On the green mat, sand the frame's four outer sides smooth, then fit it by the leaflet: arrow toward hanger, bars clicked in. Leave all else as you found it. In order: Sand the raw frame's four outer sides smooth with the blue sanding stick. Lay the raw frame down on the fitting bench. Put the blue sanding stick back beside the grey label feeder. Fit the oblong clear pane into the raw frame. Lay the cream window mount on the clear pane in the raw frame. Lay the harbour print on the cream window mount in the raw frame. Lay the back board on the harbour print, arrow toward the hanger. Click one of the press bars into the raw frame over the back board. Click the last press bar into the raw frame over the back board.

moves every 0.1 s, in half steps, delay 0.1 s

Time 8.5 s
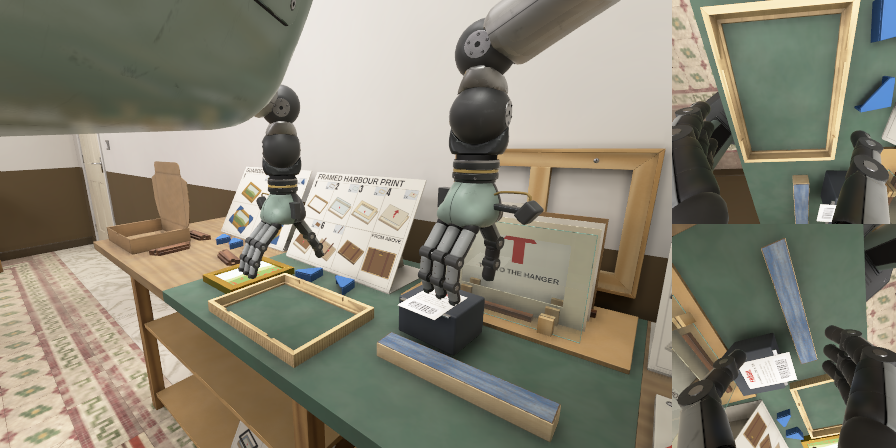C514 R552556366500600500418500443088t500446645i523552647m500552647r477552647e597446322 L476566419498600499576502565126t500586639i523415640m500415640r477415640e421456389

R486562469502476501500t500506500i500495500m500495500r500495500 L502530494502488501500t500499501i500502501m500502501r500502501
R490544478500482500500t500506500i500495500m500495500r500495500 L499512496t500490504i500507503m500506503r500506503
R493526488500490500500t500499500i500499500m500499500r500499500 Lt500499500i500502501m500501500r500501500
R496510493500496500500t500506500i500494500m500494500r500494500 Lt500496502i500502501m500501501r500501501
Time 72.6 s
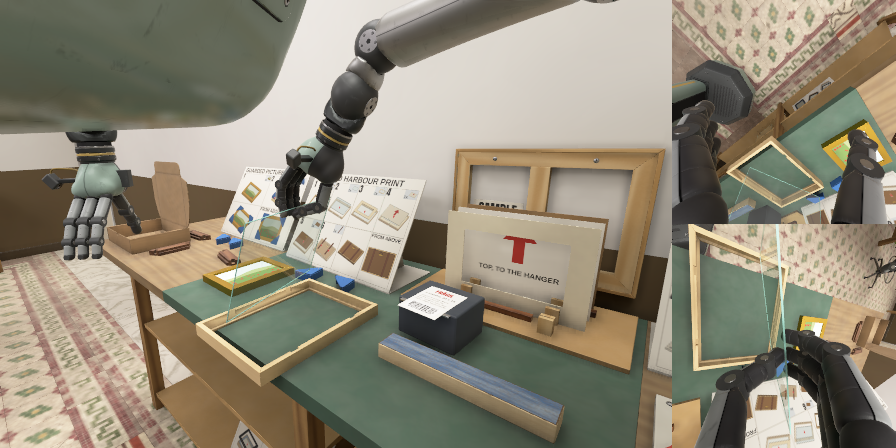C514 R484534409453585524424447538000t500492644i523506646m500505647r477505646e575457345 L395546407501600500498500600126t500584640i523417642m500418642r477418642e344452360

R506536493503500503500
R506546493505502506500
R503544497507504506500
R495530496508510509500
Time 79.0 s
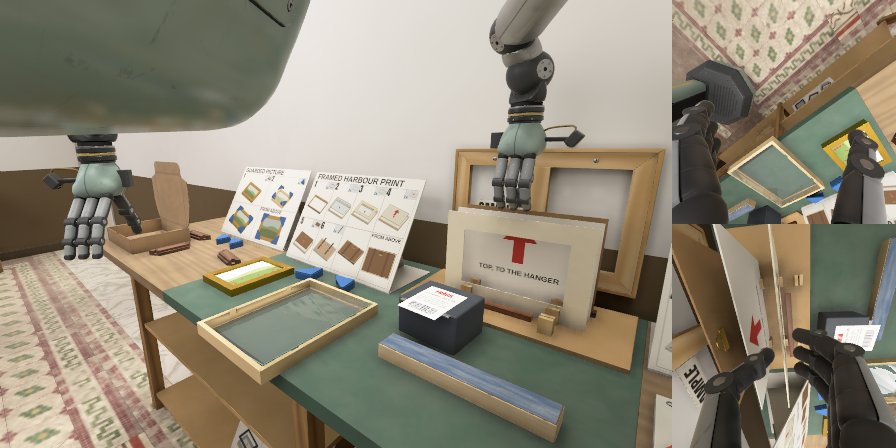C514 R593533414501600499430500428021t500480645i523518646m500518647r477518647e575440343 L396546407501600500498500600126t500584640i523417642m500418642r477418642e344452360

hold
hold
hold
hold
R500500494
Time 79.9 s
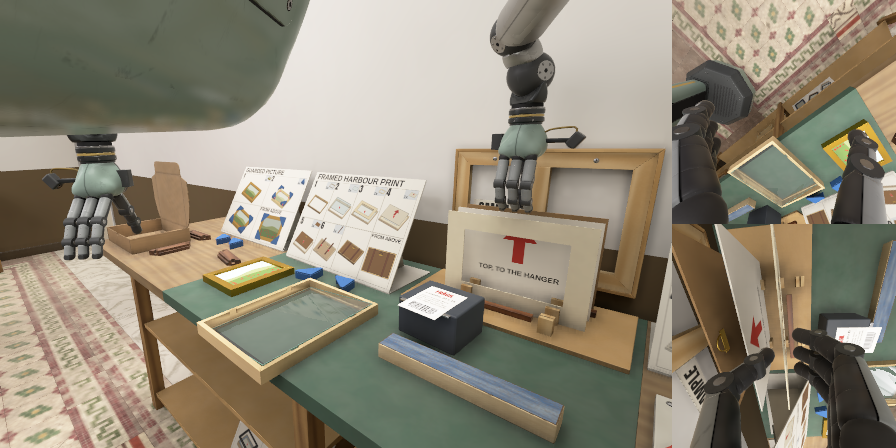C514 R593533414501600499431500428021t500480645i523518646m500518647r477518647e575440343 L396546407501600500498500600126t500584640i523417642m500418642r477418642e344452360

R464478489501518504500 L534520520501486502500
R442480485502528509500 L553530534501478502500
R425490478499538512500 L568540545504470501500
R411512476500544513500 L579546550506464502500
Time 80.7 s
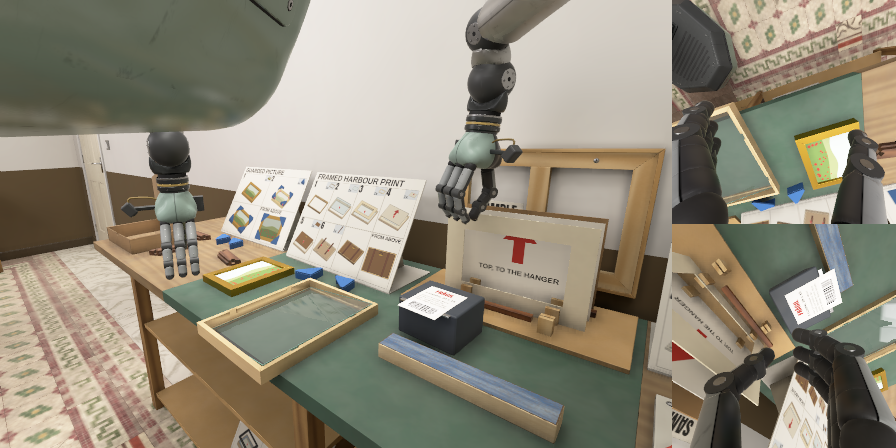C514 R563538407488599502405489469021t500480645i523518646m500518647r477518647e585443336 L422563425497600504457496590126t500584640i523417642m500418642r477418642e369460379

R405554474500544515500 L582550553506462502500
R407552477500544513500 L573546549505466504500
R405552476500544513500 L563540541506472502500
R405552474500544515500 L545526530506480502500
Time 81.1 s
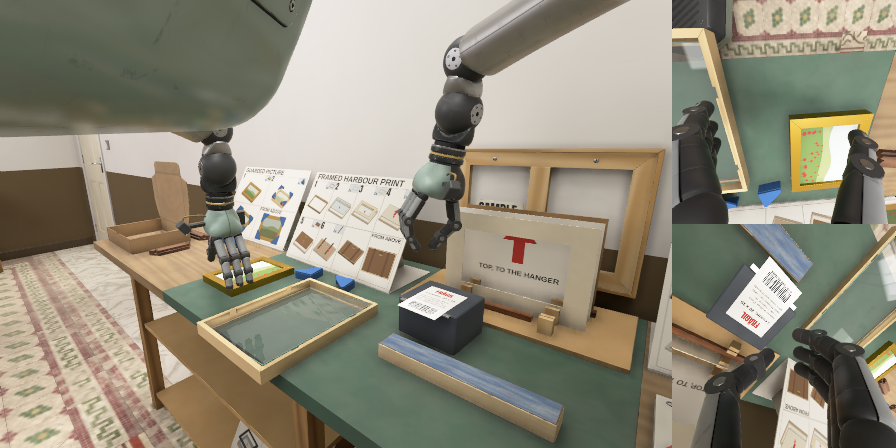C514 R543550403481598508402481502021t500480645i523518646m500518647r477518647e588454334 L439574437494600506435492575126t500584640i523417642m500418642r477418642e393469387

R405552474500544515500 L528516519504486501500
R403552474500544513500e485548508 L513506506
R403552474500542513500 L502500501
R405552476500542513500
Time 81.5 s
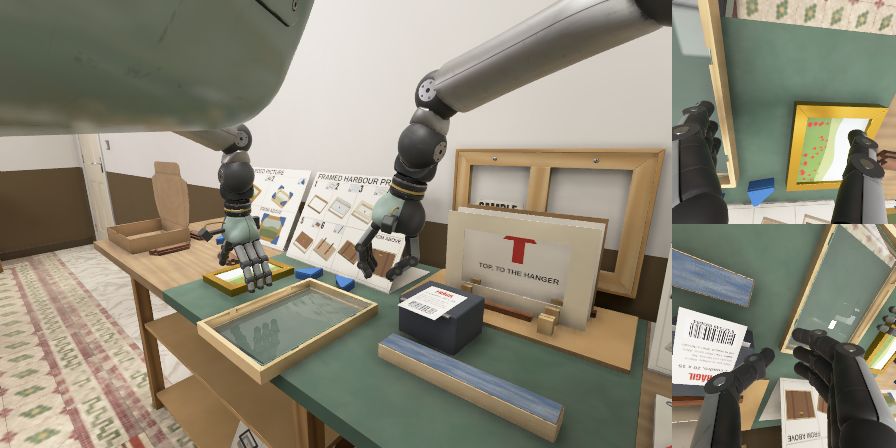C514 R522562398475596516410471533021t500480645i523518646m500518647r477518647e586466334 L445578441493600507428490569126t500584640i523417642m500418642r477418642e404473388

R409552477500542513500
R417546478500538513500
R430538482499534510500
R450528485500524506500
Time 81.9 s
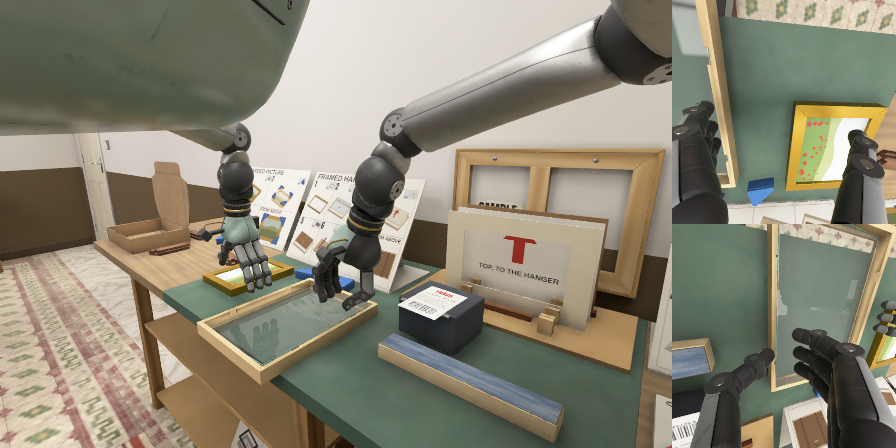C514 R503573394473593523427464558021t500480645i523518646m500518647r477518647e581478336 L444578441493600507429490569126t500584640i523417642m500418642r477418642e405473388

R467518490501514504500
R483508493501508502500
hold
hold
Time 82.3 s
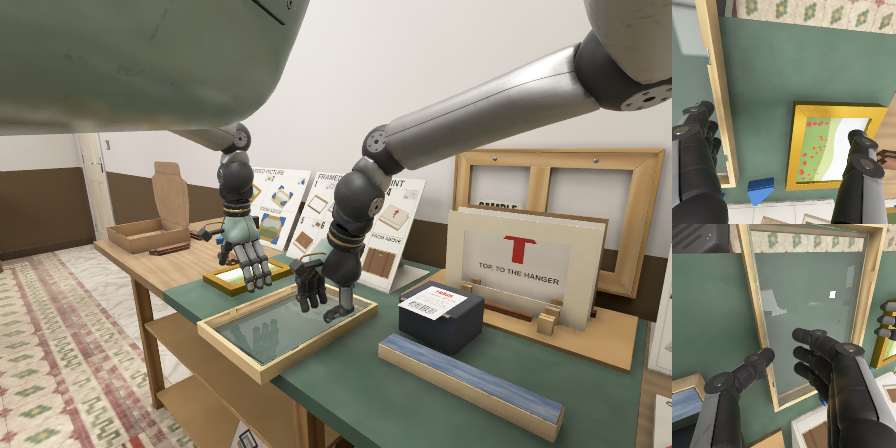C514 R497577393473593526434462565021t500480645i523518646m500518647r477518647e577484337 L444578441493600507429490569126t500584640i523417642m500418642r477418642e404473388

hold
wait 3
R500498500
hold
hold
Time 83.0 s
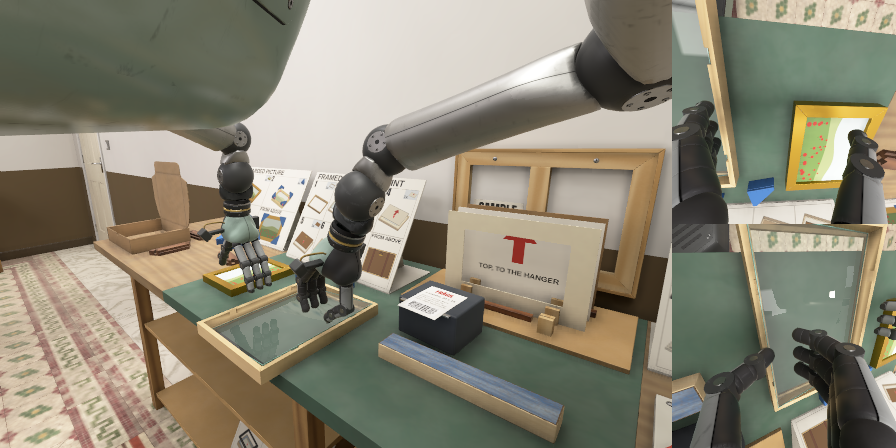C514 R497577393473593527434462565021t500480645i523518646m500518647r477518647e577484337 L444578441493600507429490569126t500584640i523417642m500418642r477418642e404473388

R501498498
hold
R501504498 L501504496
R498516499501498498500e490502507 L503516497500498500500
R498524499 L501522496
R500522500 L499520498
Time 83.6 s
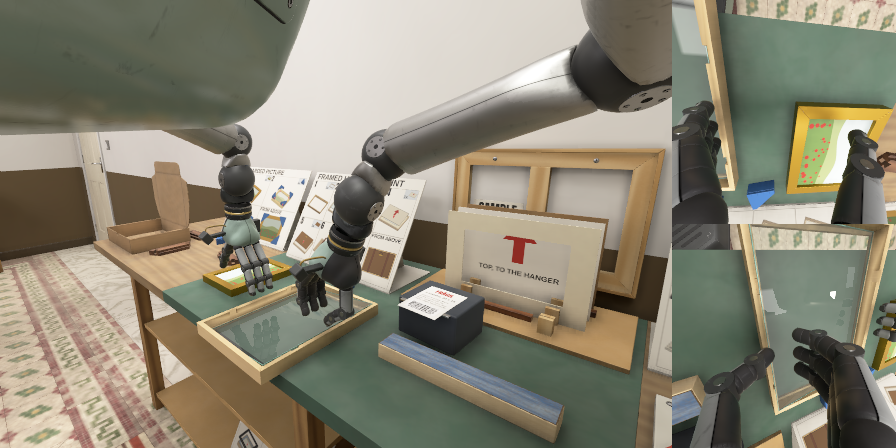C514 R497579393473593526433463564021t500480645i523518646m500518647r477518647e576485337 L445580441493600507428490569126t500584640i523417642m500418642r477418642e406474387

R499514496500498500500 L499512498
R501504498 L501504498
R501500498
hold
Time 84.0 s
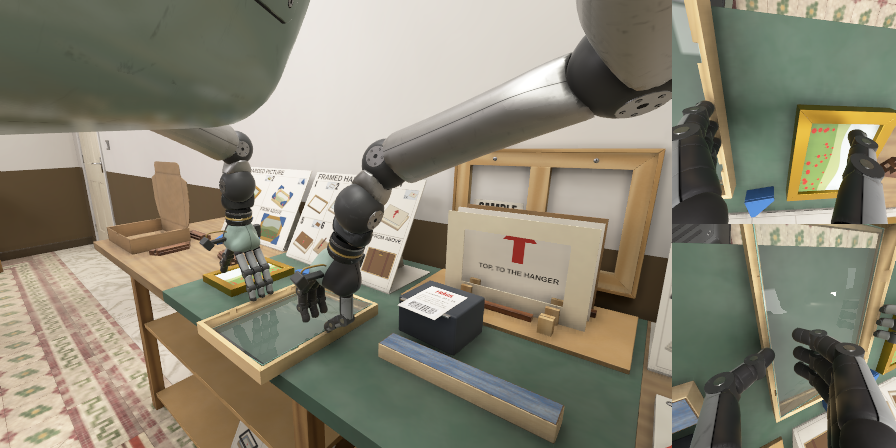C514 R497582393473593526433463564020t500480645i523518646m500518647r477518647e575486337 L445583441493600507428490569126t500584640i523417642m500418642r477418642e407476387

hold
L499500496
L499504496
L499508498
L499510498
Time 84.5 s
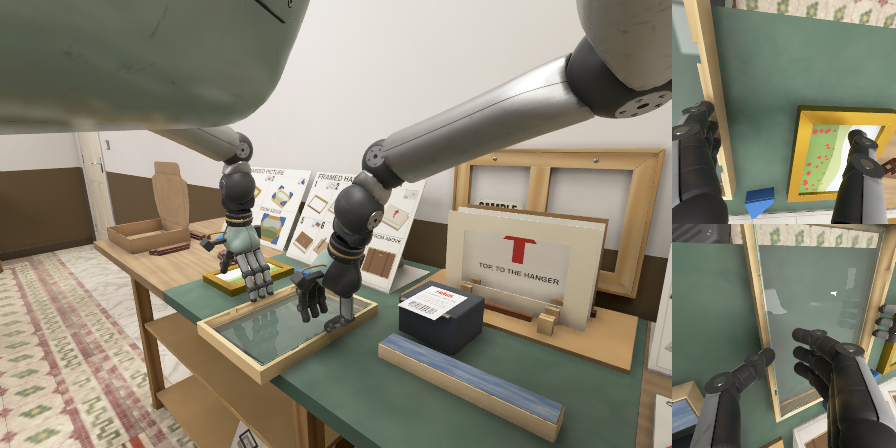C514 R497582393473593526433463564020t500480645i523518646m500518647r477518647e575486338 L445584441493600507428490569126t500584640i523417642m500417642r477417642e407477387

L499510498501500502500i500501500
hold
Li500502500
hold
Li500502501
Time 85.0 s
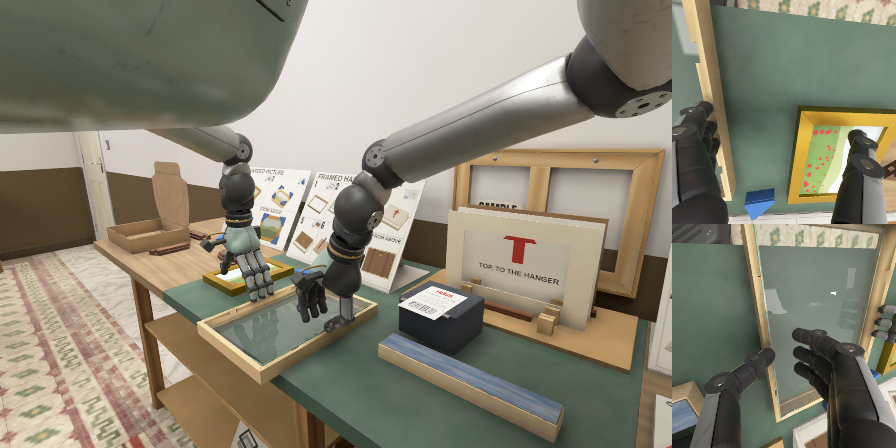C514 R497582393473593526433463564020t500481645i523518646m500518647r477518647e575486338 L445584441494600506428492569126t500584640i523417641m500417641r477417641e408477387

Li500502501m500502501r500502501
L499506496
hold
L499508496i500503502
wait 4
R498500499 Lm500502501
R498500501
R497500503 Lr500502501
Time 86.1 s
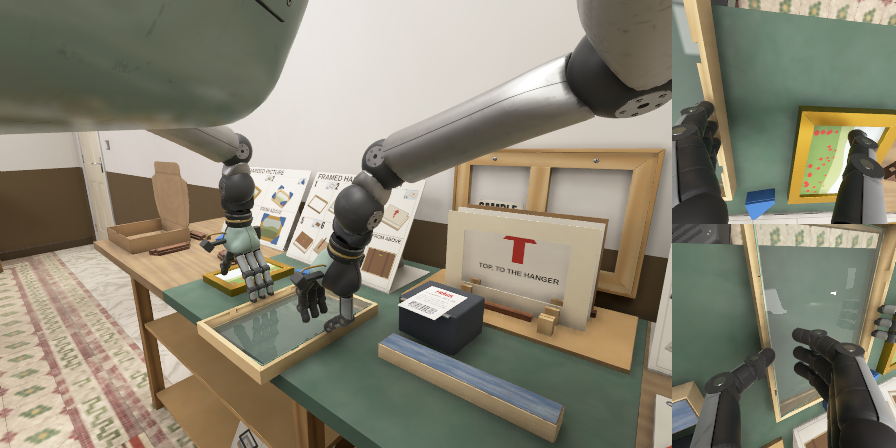C514 R497582393473593526433463564020t500480645i523518646m500518647r477518647e575486338 L445584441494600506428492569126t500584640i523417642m500417642r477417642e408477387

R495500503
R494500505
R494500505t500499500
R494500505500500500500
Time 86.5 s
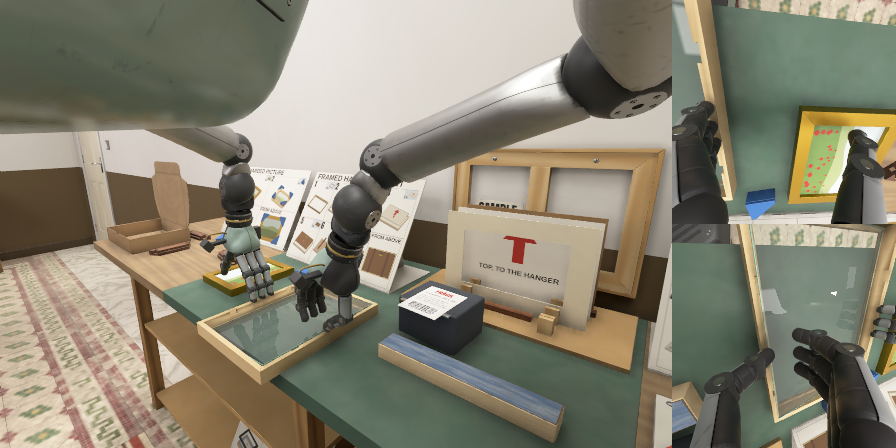C514 R496582394473593526433463564021t500480645i523518646m500518647r477518647e574486338 L445584441494600506428492569126t500584640i523418642m500418642r477418642e408477387

R495498503 L497510497
R495498503 Lr500501500
Rt500500501 L497508497
Rt500501500
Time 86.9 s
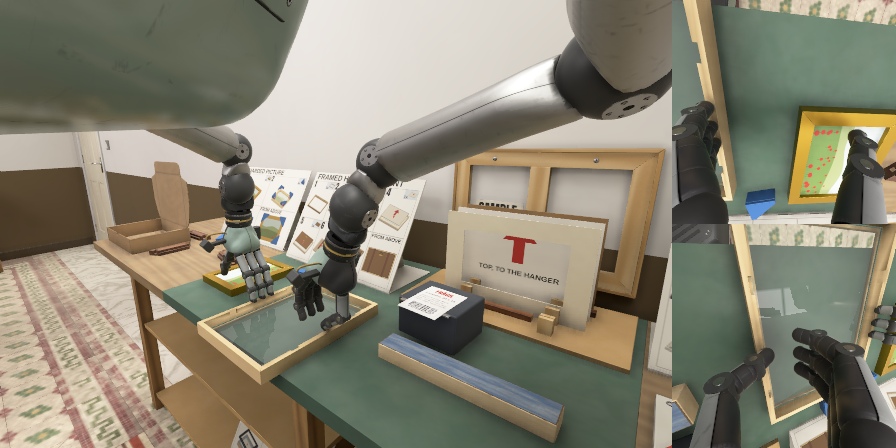C514 R495582395474593526433463564021t500480645i523518646m500518647r477518647e573486339 L445584441495600505428492569126t500584640i523417642m500418642r477418642e408477387

Rt500501500
hold
R501488498 L499498498i500503501
R503470497 L499478498
R515450498501496498500 L492454491503502503500i500503501r500501501
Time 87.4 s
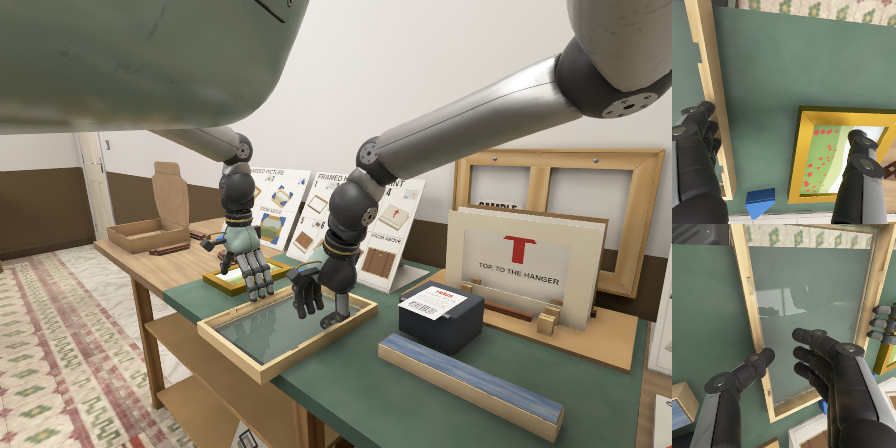C514 R495580395473593526432463564020t500480645i523518646m500518647r477518647e573486339 L445583441494600506428492569126t500584640i523419642m500418642r477418641e408477387

R531434501499488496500 L484432485501508502500i500499500m500499500r500500501
R555430506500476494500 L465426471499516502500r500499500
R580436513501462490500 L442434456498526499500
R596442520500456487500e531432493 L426446445496534499500i500499500
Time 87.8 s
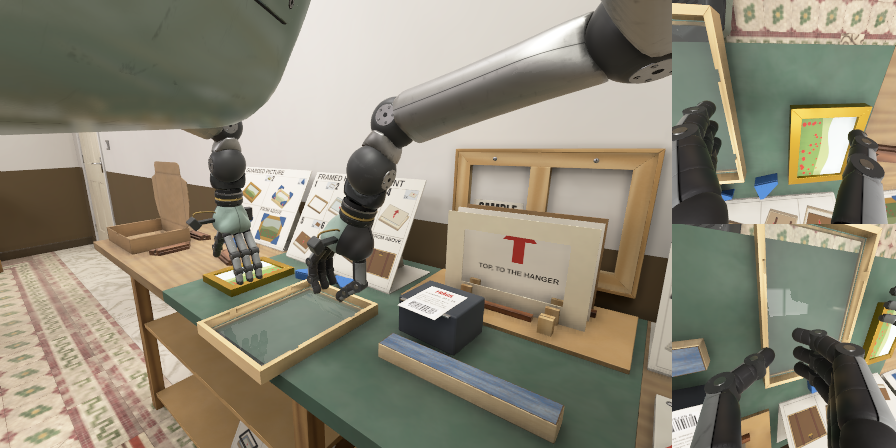C514 R504567396474594523423465554020t500480645i523518646m500518647r477518647e579477338 L439570437493600507435490575126t500584640i523418642m500418642r477418642e397469388

R603442524498454487500 L418452438496538499500
R606444523500452487500 L416454438494540498500
R605446520500452485500 L416456438494538498500e409464461
R605446520500452485500 L417456436494538500500
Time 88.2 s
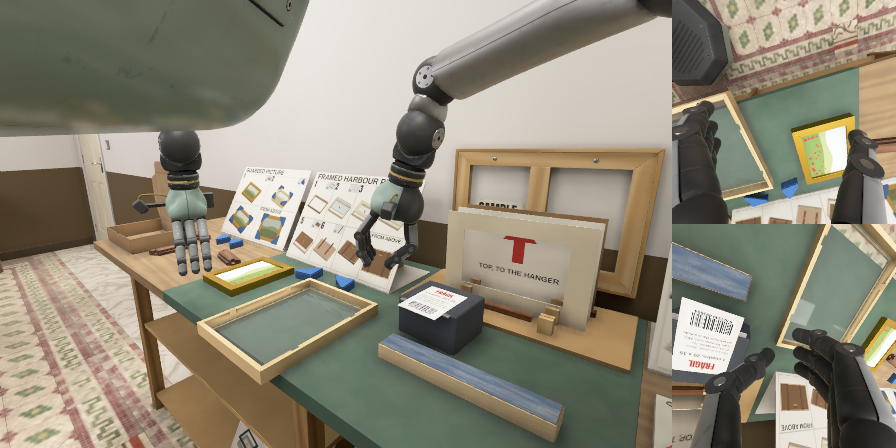C514 R527554401476596513406474523020t500480645i523518646m500518647r477518647e586464335 L422559424496600506459493591126t500584640i523418642m500417642r477418642e372461381

R604444522500452485500 L416456438494540500500
R604446522500452485500 L421460442494536498500
R606444523500452485500e493474510 L432462449496532499500e438474449
R605446520498452485500e478448519 L447470460496526501500e459476461
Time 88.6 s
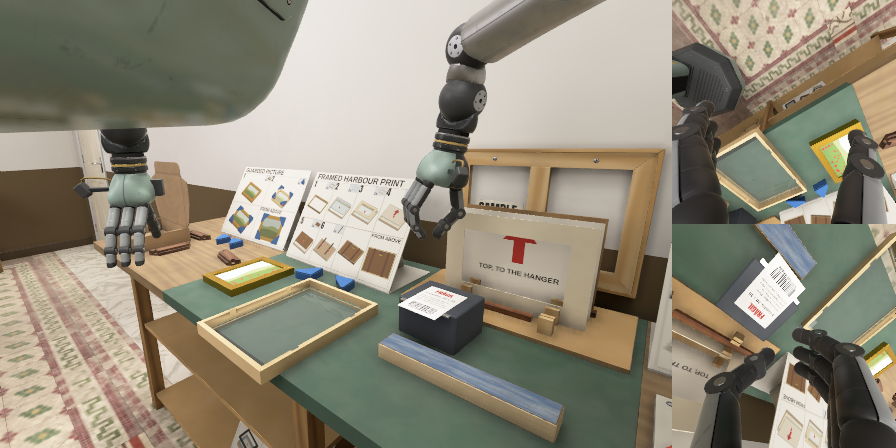C514 R550542406483598505402484488020t500480645i523518646m500518647r477518647e587452335 L404550411498600503486497599126t500584640i523418642m500417642r477418642e353455369

R605448520498452485500 L464480473498518501500e472486473
R607446525501450484500 L478488483498510499500e489492486
R608458521500450485500 Le499498496
R603474520500452485500
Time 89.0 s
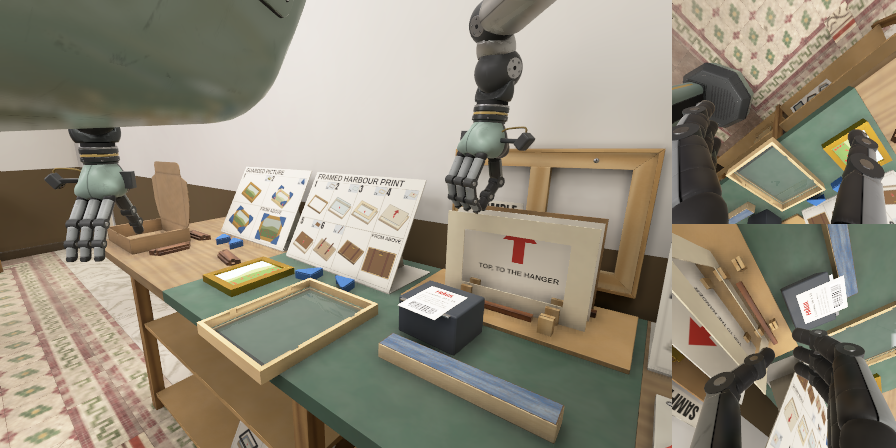C514 R573530411492600500412493453020t500480645i523518646m500518647r477518647e582441338 L397546406499600502498498600126t500584640i523418642m500417642r477418642e345451361

R588504513500458485500
R568512511501466490500 L502496499
R543522504500476492500
R523514500502488494500
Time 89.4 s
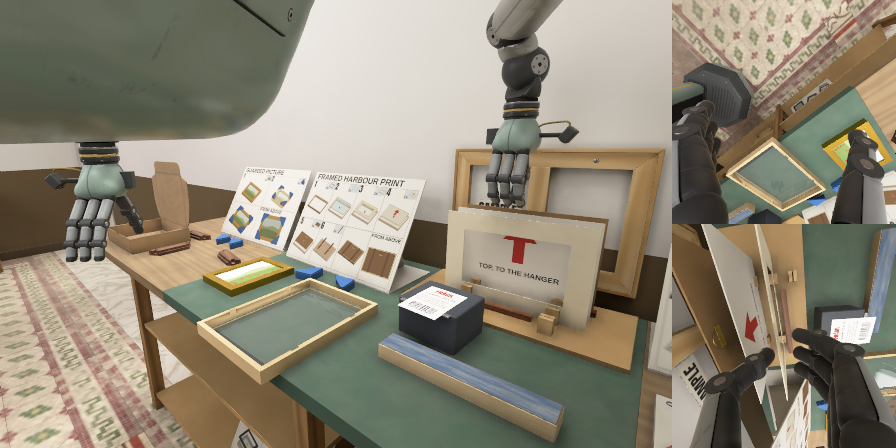C514 R591531414500600499428499430020t500480645i523518646m500518647r477518647e576441343 L397547406499600501498499600126t500584640i523418642m500417642r477418642e345451361

R509506496501496498500
hold
hold
hold
hold
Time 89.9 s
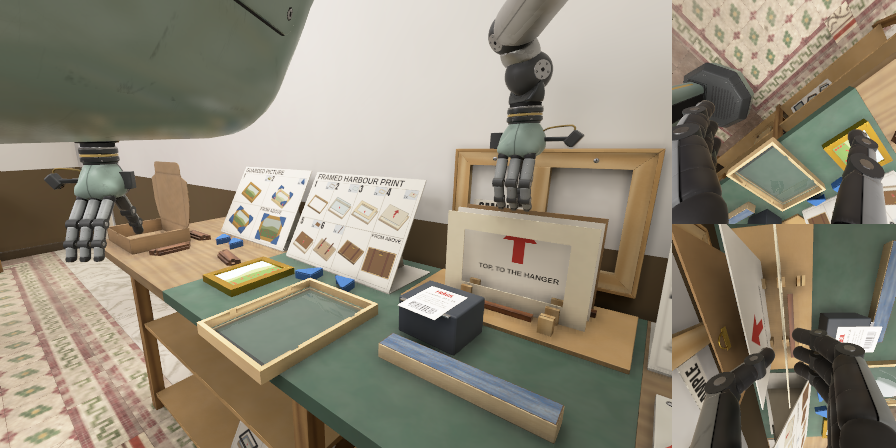C514 R593532415502600499431501428020t500480645i523518646m500518647r477518647e575442344 L397547406499600501498499600126t500584640i523418642m500417642r477418642e345451361

R499500496
R498500493
hold
hold
hold
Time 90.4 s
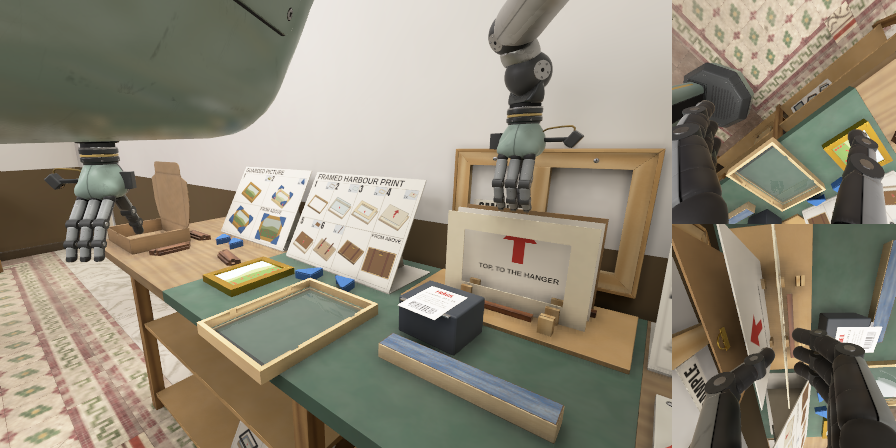C514 R593533415502600499431501428020t500480645i523518646m500518647r477518647e575442344 L397547406499600501498499600126t500584640i523418642m500417642r477418642e345451361

R501514496
R503528497t500502500i500499500m500498500r500498500
R503534497501498502500t500503499m500499500r500499500
R503532497t500509497i500496499m500496499r500496499
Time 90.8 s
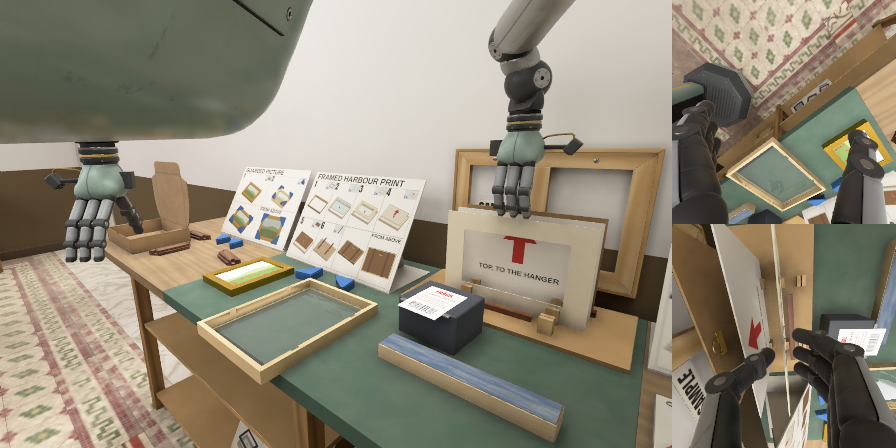C514 R593537415502600499431500428019t500481645i523518646m500517647r477518647e575444344 L397547406499600501498498600126t500584640i523418642m500417642r477418642e345451361

R501530496t500502500i500498500m500497500r500498500
R499522496t500505498i500498499m500497499r500497499
R499512496t500511496i500494498m500493498r500493498
R499502496t500498501i500501501m500501501r500501501
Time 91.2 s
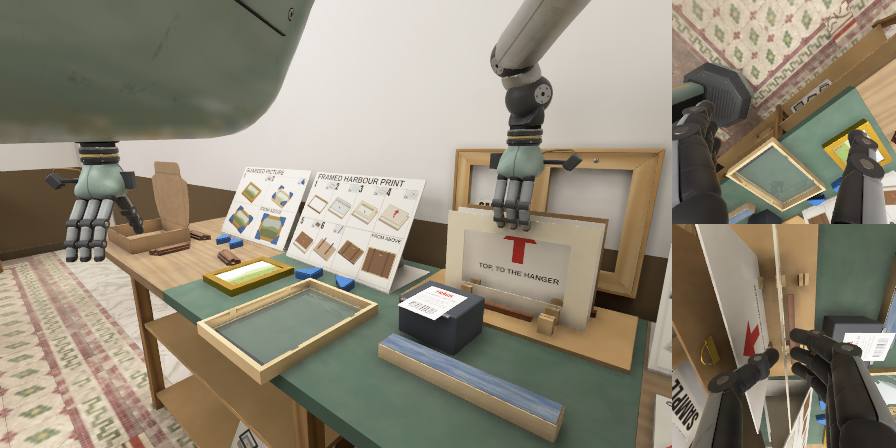C514 R593543415501600499432500427010t500486643i523515646m500514646r477515646e575448345 L397547406499600501498499600126t500584640i523418642m500417642r477418642e345451361

Rt500503500i500498500m500498500r500498500
Rt500496503i500502501m500501501r500501501
Rt500501502i500497501m500497501r500497501
Rt500502502i500497501m500496501r500496501
Rt500504500i500496500m500495500r500495500
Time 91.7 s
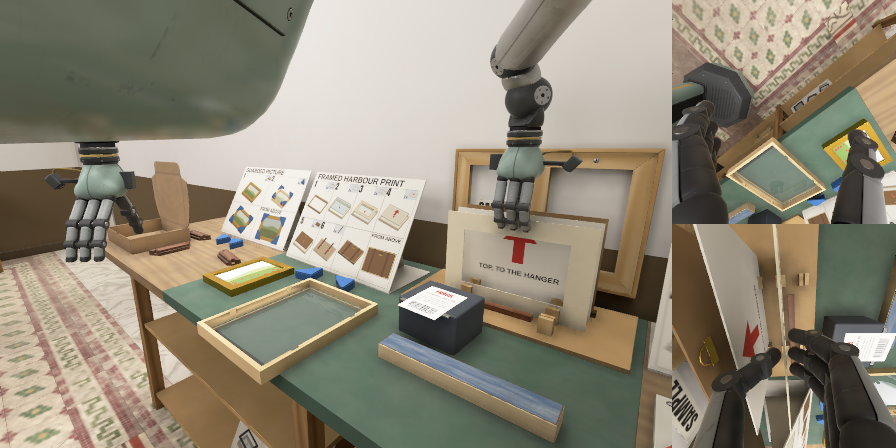C514 R593543415501600500432500427006t500488645i523513647m500512647r477512647e575449345 L397547406499600501498498600126t500584640i523418642m500417642r477418642e345451361

Rt500505500i500494500m500494500r500494500
Rt500505500i500495500m500495500r500494500
Rt500500499i500495500m500499500r500498500
Rt500507497i500497499m500496498r500496498
